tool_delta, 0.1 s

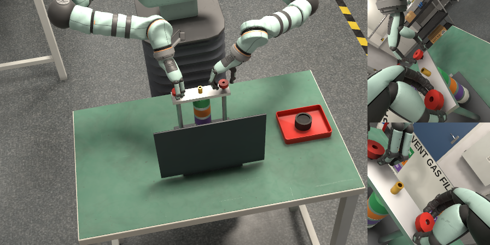R -119 1252 1247, -1 100 1, 36 1 -93, 33, tips 11 17 104, 18 63 105, 3 62 105. L 29 1251 1269, 1 100 0, 96 -1 29, 38, tips 13 -14 105, 17 -64 105, 4 -65 105. Base. Camera 1479, -6 75 66, 100 8 0

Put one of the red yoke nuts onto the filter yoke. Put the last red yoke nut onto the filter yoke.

R499500500500499442504t501498500i500501500m501502500 L501500500501500443499t500500500i500500501 B500500500
